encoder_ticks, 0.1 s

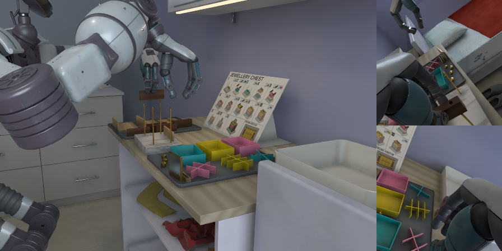R joints 111 60 -51 129 -114 97 -122, 653 -234 257, 0 0 -100, 100 0 0, 18, tips 21 39 153, 34 77 154, 9 77 154. L joints 128 66 -79 125 112 -61 -20, 579 145 219, 0 -8 -100, -22 97 -7, 8, tips 21 -45 153, 33 -73 154, 9 -74 154. Torso joints 290. Base. Camera 529 -1208 388, 15 96 -23, 99 -15 0
3306,2732,1466,3512,753,3156,664,18,21,39,153,34,77,154,9,77,154,3501,2800,1146,3466,3327,1353,1815,8,21,-45,153,33,-73,154,9,-74,154,290,0,0,2048

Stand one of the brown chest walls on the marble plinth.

3305,2732,1466,3512,753,3156,664,18,21,38,153,34,77,154,9,77,155,3497,2799,1145,3468,3323,1357,1816,0,23,-66,145,31,-63,151,8,-63,149,290,0,0,2048
